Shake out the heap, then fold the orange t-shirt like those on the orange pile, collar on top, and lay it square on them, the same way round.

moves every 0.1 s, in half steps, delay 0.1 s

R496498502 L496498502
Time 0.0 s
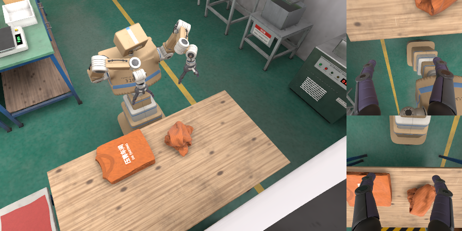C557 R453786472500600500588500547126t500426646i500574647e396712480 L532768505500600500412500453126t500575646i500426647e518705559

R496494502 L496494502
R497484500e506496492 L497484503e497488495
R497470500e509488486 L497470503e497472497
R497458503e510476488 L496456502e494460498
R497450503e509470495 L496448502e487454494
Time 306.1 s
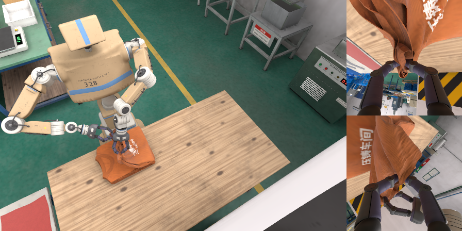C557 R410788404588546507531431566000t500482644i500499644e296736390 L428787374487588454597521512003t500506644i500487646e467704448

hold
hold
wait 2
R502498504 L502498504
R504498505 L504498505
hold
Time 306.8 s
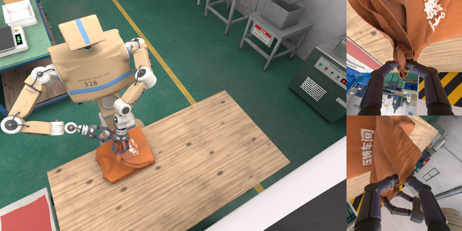C557 R410788404589546507531431566000t500482644i500499644e296735390 L428788373487587453597521512003t500506644i500487646e467705448

hold
L500496504502500501500
hold
hold
hold
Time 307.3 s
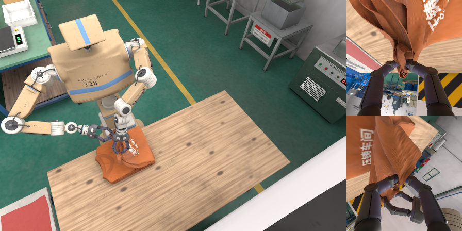C557 R410788404589546507531431566000t500482644i500499644e296735390 L428788374486588454597521512003t500506644i500487646e468705448

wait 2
L502496504
R502498504 L504496505 B500499500
R505498503 L506498506 B500498500
R507496504 L506498506 B500497500
R508496507 L508498507 B500496500
R509498508 L508496507 B500496500
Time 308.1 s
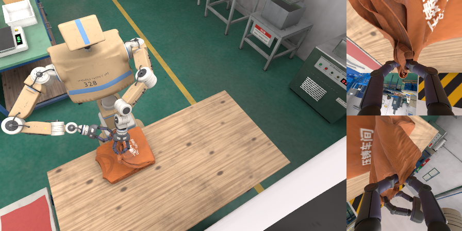C557 R410788404588546507531432566000t500482644i500499644e296736389 L428788374486588454597521512003t500506644i500487646e468705448

R511498509 L509496508 B500495500
R513496510 L513496510 B500494500
R513496510 L514496511 B500493500
R513498510 L514498511 B500492500
R514498511 L516498512 B500491500
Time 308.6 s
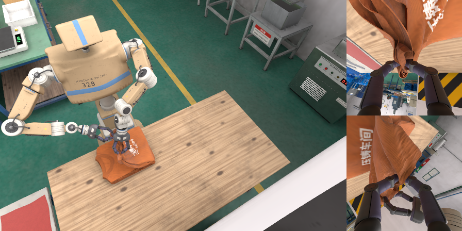C557 R411788404588546507531432566000t500482644i500499644e296737387 L428788374486587454597521512003t500506644i500487646e468704447

R518498513 L518498513 B499490500
R521498512 L519496511 B499489500
R520496514 L520496514 B500489500
R522496513 L522496513 B500488500
R523498512 L524496514 B500488500
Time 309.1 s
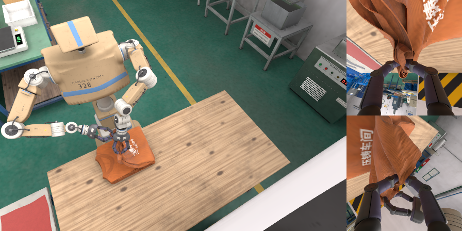C557 R410788404588546507531431566000t500482644i500499644e296739384 L428788374486587453597521512003t500506644i500487646e468704447

R524498514 L524496514e516494508 B500487500
R525496517 L525498517e519490511 B500486500
R525496517 L526498515e518498509 B500486500
R526496515 L525498517 B500486500
R527496516 L527496516 B499485500
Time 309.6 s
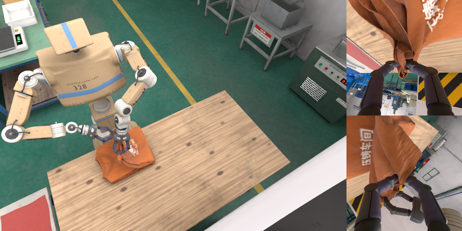C557 R410788404589546507531431566000t500482644i500499644e297741380 L428788373487587453597521512003t500506644i500487646e468702446

R529498517 L531498518 B499484500
R526498518 L528496519 B500484500
R528498519 L529496517 B500483501
R530498516e537502497 L530498516 B500483501
R531498518 L531498518 B500483500
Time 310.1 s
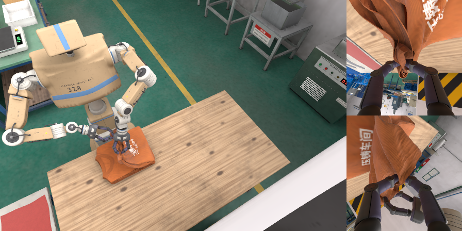C557 R411788404588546507531431566000t500482644i500499644e297744376 L429788374486587453597521512003t500506644i500487646e467702447

R531496519 L530496520 B500483500
R531496519 L531496519 B499483500
R528498519 L531496519 B499483500
R528498519 L531496519e517494515 B500482500
R531498519 L531498519 B500482500
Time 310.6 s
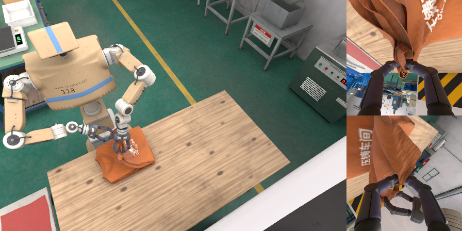C557 R411788404588546507531432566000t500482644i500499644e299746373 L429788374486587453597521512003t500506644i500487646e466702448

R530498516 L529498517 B500483500
R529496517 L528498519 B500483500
R529496517 L529496517 B500482500
R529496517 L529496517 B499482500
R527498516 L527496516 B499483500
